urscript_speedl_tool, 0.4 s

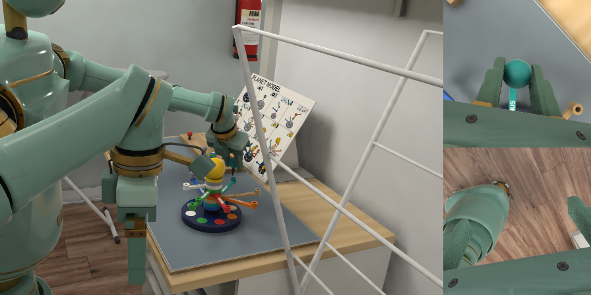R -91 356 516, 0 100 0, 15 0 -99, 110. L 69 488 1142, 26 88 41, 84 0 -54, 28. Base. Camera 601, 2 36 93, 100 -7 0

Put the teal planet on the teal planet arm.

speedl(in_tool([0.000, 0.000, 0.000, 0.00, 0.00, 0.00]), a=5) # right
rq_move(0) # right
speedl(in_tool([0.005, -0.001, 0.022, 0.00, 0.00, 0.00]), a=5) # left
rq_move(254) # left
set_base([0.000, 0.000, 0.000])
